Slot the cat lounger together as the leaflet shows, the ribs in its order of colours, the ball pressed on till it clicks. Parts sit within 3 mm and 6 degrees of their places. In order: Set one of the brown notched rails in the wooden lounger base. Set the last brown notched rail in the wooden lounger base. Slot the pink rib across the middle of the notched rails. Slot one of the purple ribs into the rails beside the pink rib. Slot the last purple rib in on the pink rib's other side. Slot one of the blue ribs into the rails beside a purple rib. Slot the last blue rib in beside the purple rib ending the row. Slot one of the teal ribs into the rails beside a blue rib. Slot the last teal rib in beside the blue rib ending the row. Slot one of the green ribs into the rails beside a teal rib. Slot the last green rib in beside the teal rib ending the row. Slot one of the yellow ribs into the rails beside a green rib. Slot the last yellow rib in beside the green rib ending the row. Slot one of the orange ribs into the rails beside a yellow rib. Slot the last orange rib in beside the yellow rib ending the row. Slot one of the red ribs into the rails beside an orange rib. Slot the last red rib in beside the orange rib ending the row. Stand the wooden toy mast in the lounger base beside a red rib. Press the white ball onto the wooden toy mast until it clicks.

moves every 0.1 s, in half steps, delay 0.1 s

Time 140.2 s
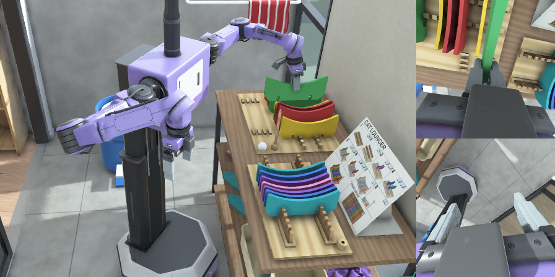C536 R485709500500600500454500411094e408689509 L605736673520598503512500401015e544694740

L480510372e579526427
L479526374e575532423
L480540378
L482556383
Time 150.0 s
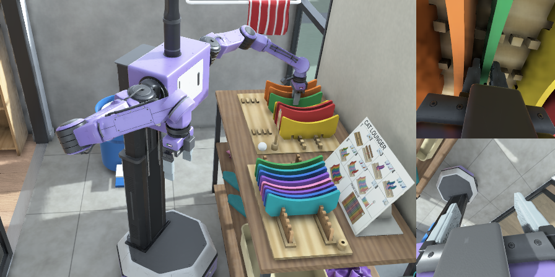C536 R485709500500600500454500411094e408689509 L624795743499600500512500401020e549703736

hold
hold
L500500500500500500486
hold
hold
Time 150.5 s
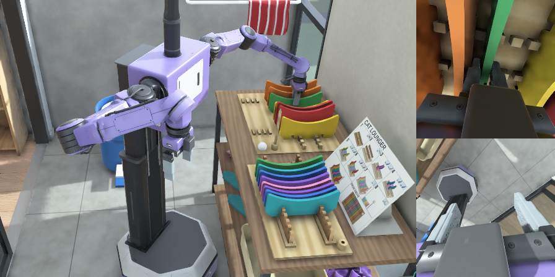C536 R485709500500600500454500411094e408689509 L624795743500600500512500401015e549703736

hold
L500484500
L500458500
L500424500
L500396500
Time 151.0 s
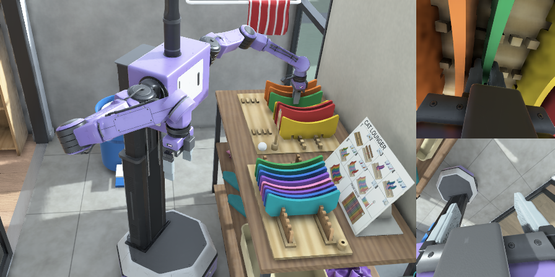C536 R485709500500600500454500411094e408689509 L624793743500600500512500401015e548702737

L500382489500498500500
L498380470
L499392442499496502500
L501410415499494502500
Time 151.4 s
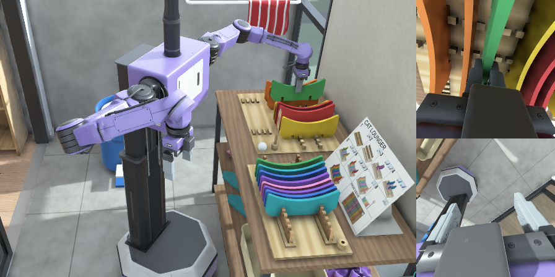C536 R484709500500600500454500411094e408689509 L624773741500600500512500401015e542697741

L499428396499492502500
L499438385500492500500
L500444381500492500500
L499448379499492502500
